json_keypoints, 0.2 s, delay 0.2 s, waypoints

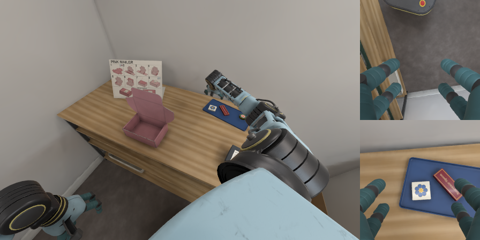R 485 -691 975, 22 -57 -79, -94 -35 0, 87, tips 19 -51 131, 19 51 131, -19 52 131, -19 -52 131. L 342 151 974, -1 0 -100, -24 97 0, 51, tips 19 34 131, 19 -33 131, -19 -34 131, -19 34 131. Base. Head -41 48. Camera 113 -53 1487, 50 -44 -74, -66 -75 0
{"right": {"points": [459.0, -622.3, 1070.4, 534.9, -672.4, 975.7, 435.0, -709.5, 975.3], "thumb": [18.7, -51.5, 131.3], "index": [18.6, 51.3, 131.0], "middle": [-18.6, 52.0, 131.4], "ring": [-18.6, -51.5, 130.8]}, "left": {"points": [342.9, 150.6, 1094.5, 333.4, 185.2, 974.6, 350.3, 116.4, 974.3], "thumb": [18.7, 33.7, 131.0], "index": [18.6, -33.4, 131.2], "middle": [-18.6, -33.9, 130.9], "ring": [-18.6, 33.7, 131.0]}, "base": [0.0, 0.0, 0.000], "head": [-0.716, 0.837]}

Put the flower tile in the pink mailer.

{"right": {"points": [458.9, -621.1, 1061.5, 534.4, -672.1, 967.0, 434.9, -709.4, 967.4], "thumb": [18.7, -50.8, 131.6], "middle": [-18.6, 51.8, 131.4], "ring": [-18.6, -51.4, 130.8]}, "left": {"points": [342.7, 150.9, 1086.2, 333.5, 185.0, 966.2, 350.1, 116.6, 966.2], "thumb": [18.7, 33.8, 131.1], "index": [18.6, -33.8, 131.2], "middle": [-18.6, -33.6, 131.0], "ring": [-18.6, 33.6, 131.1]}, "base": [0.0, -0.1, 0.000], "head": [-0.713, 0.837]}
